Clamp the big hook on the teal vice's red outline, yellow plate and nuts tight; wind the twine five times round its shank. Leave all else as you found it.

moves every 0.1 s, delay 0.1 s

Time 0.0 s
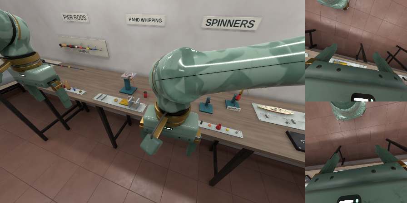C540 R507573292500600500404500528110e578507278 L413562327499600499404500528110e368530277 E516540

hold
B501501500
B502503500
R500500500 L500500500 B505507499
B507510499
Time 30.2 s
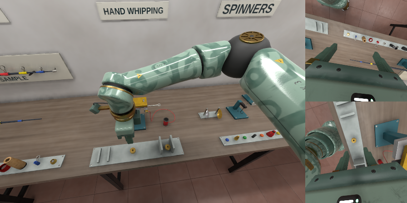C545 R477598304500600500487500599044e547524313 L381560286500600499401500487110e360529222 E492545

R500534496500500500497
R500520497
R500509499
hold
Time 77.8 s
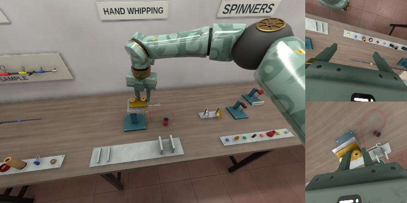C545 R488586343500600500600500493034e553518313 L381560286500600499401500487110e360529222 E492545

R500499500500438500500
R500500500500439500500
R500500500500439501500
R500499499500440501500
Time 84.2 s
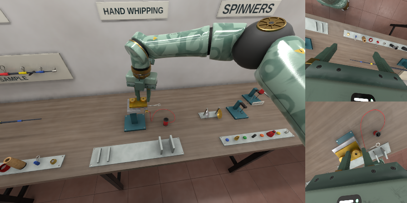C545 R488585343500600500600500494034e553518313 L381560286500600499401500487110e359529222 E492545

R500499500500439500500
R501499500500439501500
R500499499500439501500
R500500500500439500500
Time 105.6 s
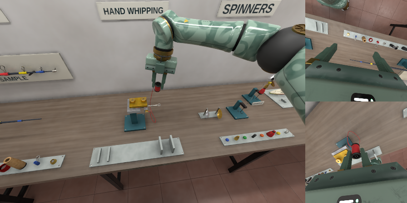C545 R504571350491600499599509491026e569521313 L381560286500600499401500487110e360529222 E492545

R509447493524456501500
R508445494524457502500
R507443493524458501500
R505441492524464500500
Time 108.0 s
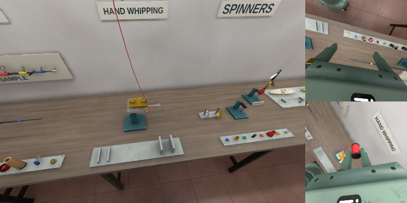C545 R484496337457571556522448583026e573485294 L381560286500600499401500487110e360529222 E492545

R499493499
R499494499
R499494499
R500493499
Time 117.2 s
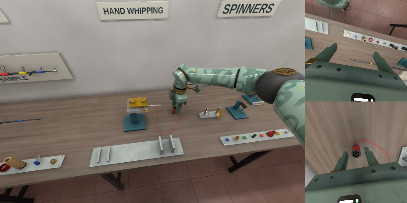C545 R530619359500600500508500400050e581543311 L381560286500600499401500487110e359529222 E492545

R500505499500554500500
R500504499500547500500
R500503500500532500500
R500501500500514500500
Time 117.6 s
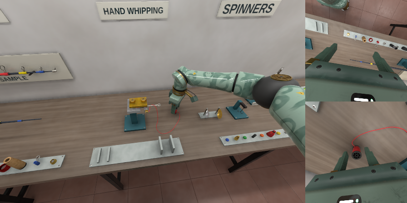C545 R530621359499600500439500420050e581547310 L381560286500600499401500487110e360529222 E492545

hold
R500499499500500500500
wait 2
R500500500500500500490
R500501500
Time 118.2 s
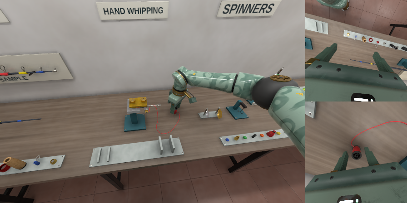C545 R530621359500600500434500425050e581548310 L381560286500600499401500487110e360529222 E492545

R499502499500499500460
hold
R500501499
hold
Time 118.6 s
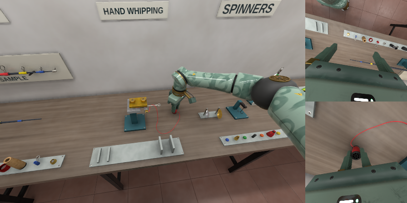C545 R530622359500600500435500424025e581548310 L381560286500600499401500487110e360529222 E492545

R499497500
R495476501
R490454502500497500500
R484451502500482500500
R478462500500465500500
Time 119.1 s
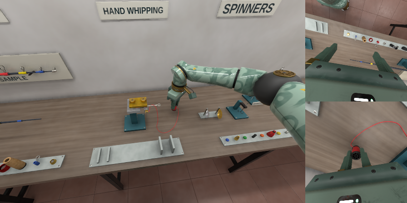C545 R528612360500600500436500423025e580543311 L381560286500600499401500487110e359529221 E492545

R473473500500455500500
R470479499500452500500
R469480497500452500500
R470478495500451500500
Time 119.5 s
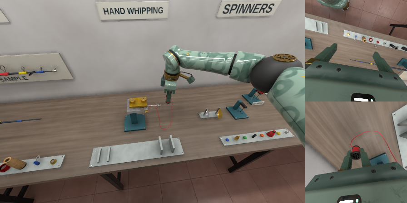C545 R517599360500600500490500401025e572534313 L381560286500600499401499487110e360529222 E492545

R473471490502451500500
R477463484505452501500
R483455476507455503500
R488451471508458503500
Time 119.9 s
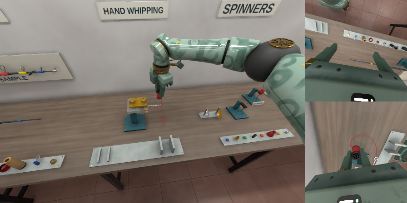C545 R505587356499600503558503419025e566526314 L381560286500600499401500487110e360529221 E492545

R488449468509458503500
R487450469510457502500
R487453473512456500500
R487453477514455499500
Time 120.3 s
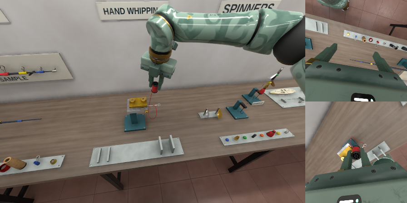C545 R500566343490599514594514469025e573513310 L381560286500600499401500487110e360529222 E492545

R489449483517458498500
R492443489520461499500
R494439495522465499500
R495437498522468499500
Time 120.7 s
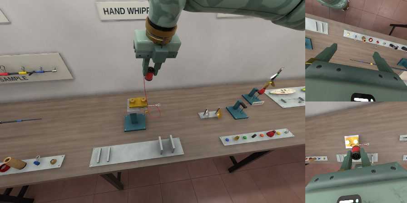C545 R495545336480593529594510533025e577501304 L381560286500600499401500487110e360529222 E492545

R491437499523469497500
R487437499524470495500
R484442498524473494500e495476484
R483448498522476494500
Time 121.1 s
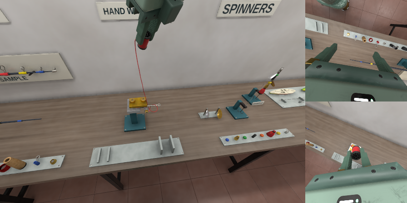C545 R490515335465580548565484574025e579489295 L381560286500600499401500487110e360529222 E492545

R486460498517481495500
R490472499512487496500
R495485500507493498500
hold
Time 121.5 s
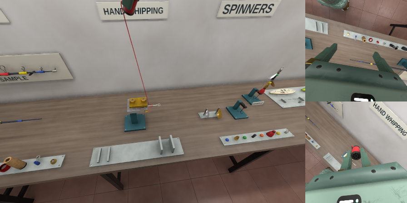C545 R485501335458572555544463582025e576485293 L381560286500600499401500487110e360529222 E492545

R500499500
hold
hold
hold
R500497499
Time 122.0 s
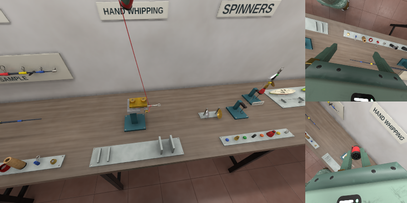C545 R485500335457571556542461582025e576484293 L381560286500600499401500487110e360529222 E492545

R500495499
R500493499
R499493499
R499493499
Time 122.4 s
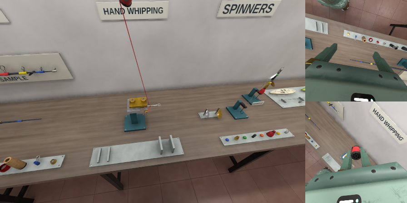C545 R485498335457571556542461582025e576484292 L381560286500600499401500487110e360529222 E492545

R499493499
R500500499
hold
hold
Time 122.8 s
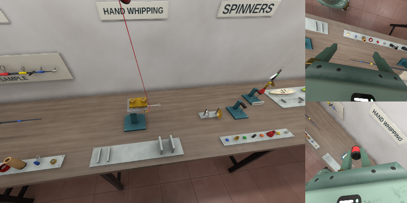C545 R484497335457571556542461582025e575483292 L381560286500600499401500487110e360529222 E492545

hold
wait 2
R519500482503495496500
R537501464506490493500
R546503454508488491500
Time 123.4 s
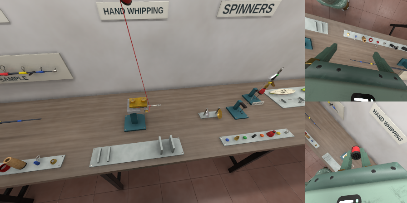C545 R487497332457571556539459582025e578483290 L381561286500600499401500487110e360529221 E492545

R545507454507487489500
R542512456507485487500
R541518457506483485500
R535530462505480481500
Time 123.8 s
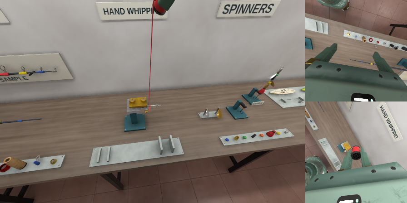C545 R505500314457570556516445582025e597486282 L381560286500600499401500487110e360529222 E492545

R525543470504476478500
R509554485501474476500
R497561499498473475500e489508518
R492563507496474475500e482506524
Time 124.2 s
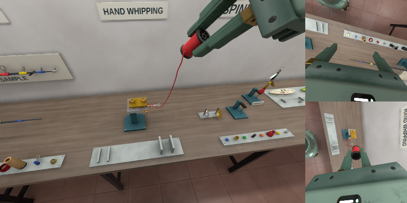C545 R515517302462579548473441576025e606492280 L381560286500600499401500487110e359529222 E492545

R492561510495476478500e478507526
R494559513494479482500e479511526
R496558517492481485500
R497558519491483487500
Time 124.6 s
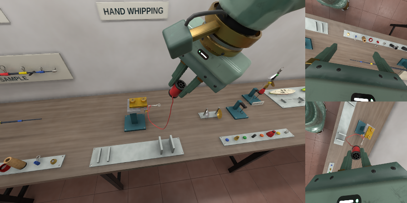C545 R512543306476593529431463562025e598496290 L381560286500600499401500487110e360529222 E492545

R497557520491483488500
R499556521491483487500
R503555524491482487500
R510552527494480490500
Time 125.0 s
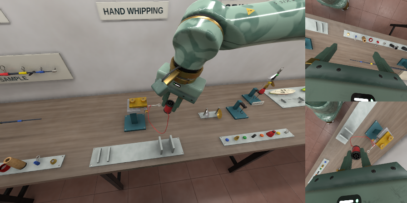C545 R511571316492599509410489543025e586507304 L381560286500600499401499487110e360529222 E492545

R517549530496478494500
R522544534498477497500
R525541538498477498500
R524536543499479498500
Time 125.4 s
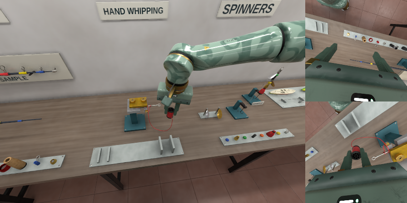C545 R518591329499600501401499512025e585517307 L381560286500600499401500487110e359529222 E492545

R522533547501481499500
R519531549501482500500
R518531549501483500500
R514531540501487500500
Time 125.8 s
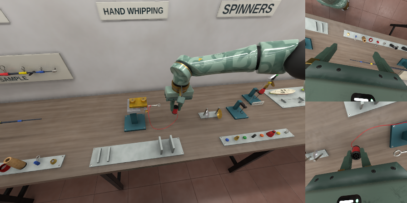C545 R526604346500600499401500487025e583524310 L381560286500600499401500487110e359529222 E492545

R508531527502492501500
R503525515
R501518507
R500512504
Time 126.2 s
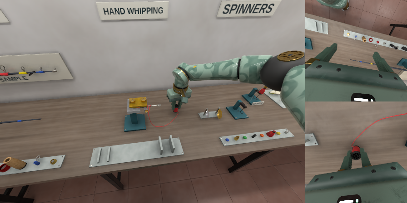C545 R530618358500600500404500473025e578534312 L381560286500600499401500487110e360529222 E492545

R500508502
R499504501
R500501500
hold
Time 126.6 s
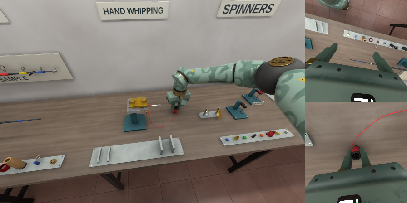C545 R530622359500600500403500474025e577536312 L381560286500600499401500487110e360529222 E492545

hold
R500499500500500499525
hold
R500499500500500500500
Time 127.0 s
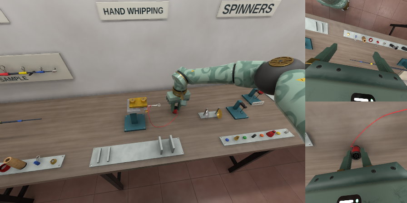C545 R530622359500600500403500474042e577536312 L381560286500600499401500487110e359529222 E492545

hold
R500495499500513500500
R500488498500536500500
R500485498500552500500
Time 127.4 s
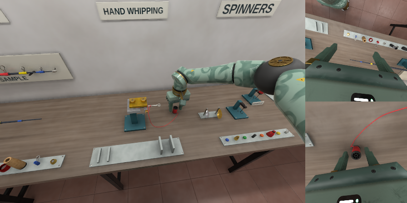C545 R530621359500600500402500480050e577536312 L381560286500600499401500487110e359529222 E492545

R500489499500557500500
R500494499500558500500
R500498500500558500500
R500499499500558500500
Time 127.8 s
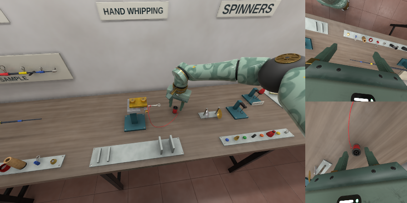C545 R530617359500600500418500557050e578534312 L381560286500600499401500487110e360529222 E492545

R500500500500558500500
R500499500501559500500e501500500
R501500500501559499500
R500499499500558499500
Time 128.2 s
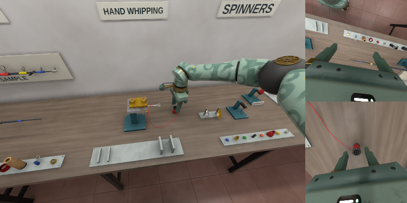C545 R530616359500600500489500599050e579536312 L381560286500600499401500487110e359529222 E492545

R500499499500558500500
R500500499501558500500
R500500500501558500500
R500500500500558500500
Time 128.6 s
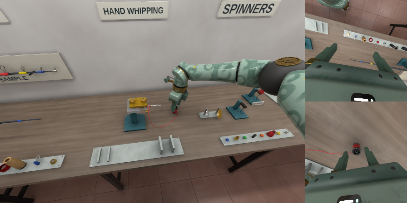C545 R530616359501600500575500566050e579537312 L381560286500600499401500487110e359529222 E492545

R500499500500558500500
R500500499501558499500
R500500499501558499500
R500499499500558500500
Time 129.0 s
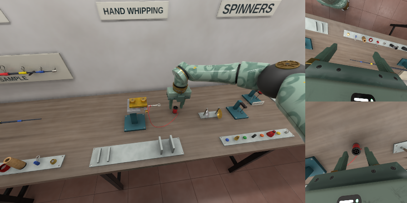C545 R530616359500600500600500498050e580539311 L381560286500600499401500487110e359529222 E492545

R500499500500558500500
R501501499500558500500
R501502500501558499500
R500503500501558499500
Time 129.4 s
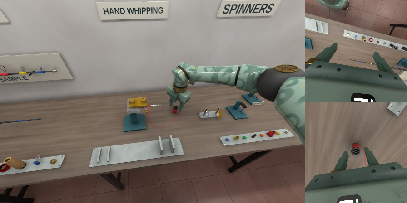C545 R530617359500600499564500423050e581541311 L381560286500600499401500487110e360529222 E492545

R500505499500558500500
R500505499500558500500
R500505499500558500500
R500505500501554499500
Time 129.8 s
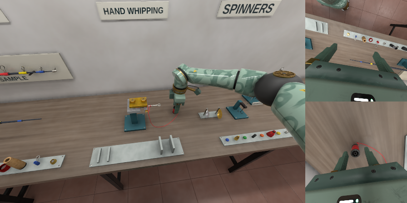C545 R530618359500600499485499401050e581545311 L381560286500600499401500487110e360529222 E492545

R501504500501547499500e500505499
R500503499500534500500e499502500
R500501499500516500500
hold
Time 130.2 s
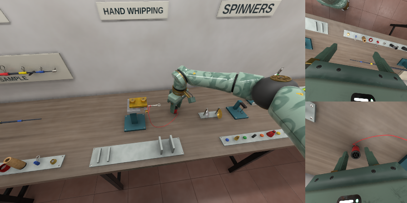C545 R530620359501600500426500433050e581548310 L381560286500600499401500487110e360529222 E492545

hold
R500502501500499501490
R501504501501500501460
R501504500501500501460
